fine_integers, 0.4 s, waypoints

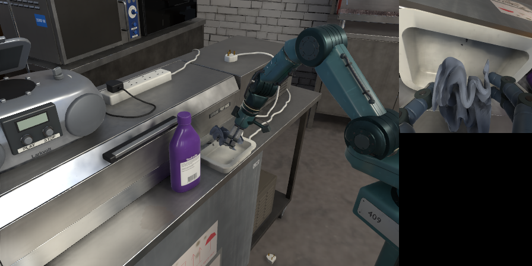R 222 -540 84, 25 -27 -93, 73 69 0, 56, tips 0 -38 121, 10 32 124, -10 33 123. Camera 706 253 670, -35 -78 -52, -91 41 0
22245,-53966,8376,11038,25559,-2129,5614,0,-3795,12100,967,3181,12383,-967,3337,12279

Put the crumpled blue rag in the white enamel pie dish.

22391,-54051,6691,11029,25558,-2135,4154,0,-1300,11600,967,845,11873,-967,1659,11986
